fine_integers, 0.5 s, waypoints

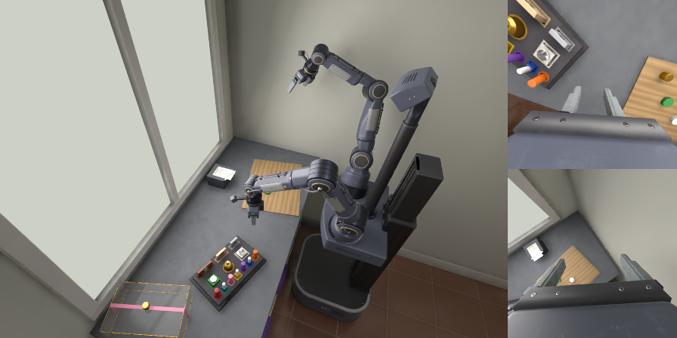R 463 -322 512, 41 -23 -88, -49 -87 0, 105. L 474 272 133, 0 1 -100, 34 -94 -1, 43. Base. Camera 211 963 1169, 26 -67 -70, -93 -36 0
46271,-32156,51199,28394,-7433,7105,10469,47426,27163,13289,-30855,-5339,-1,4285,0,0,0

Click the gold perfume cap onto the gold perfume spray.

46271,-32195,51183,28402,-7433,7098,10469,52602,15526,13168,-30969,-4730,72,4285,0,-10,-2
